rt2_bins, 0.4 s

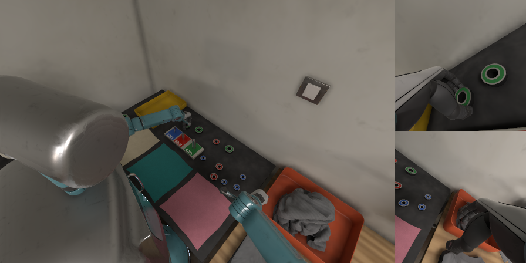R 470 -170 177, 0 0 -100, 100 0 0, 60, tips 15 9 124, 21 84 125, 4 84 125. L 548 456 17, 0 0 -100, -82 -57 0, 44, tips 15 -16 124, 21 -75 126, 4 -76 125. Base. Camera 156 -252 903, 36 54 -76, 84 -55 1

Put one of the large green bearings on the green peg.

0 128 128 128 128 128 128 96 128 128 128 128 128 128 128 128 128 128 128 161 128 128 128 179 128 125 127 128 130 128 128 129 128 128 128 128
